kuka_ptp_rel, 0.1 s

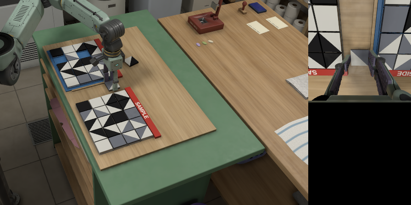R joints -54 108 83 122 -109 -87 -69, 617 -68 37, 0 0 -100, -1 100 0, 47. Torso joints 618. Base. Camera 179 -1139 1081, 37 61 -70, 89 -45 8

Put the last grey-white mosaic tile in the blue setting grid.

PTP_REL {A1 0.03, A2 0.19, A3 -0.42, A4 -0.20, A5 -0.38, A6 -0.30, A7 0.04}
GRIP(41.8)
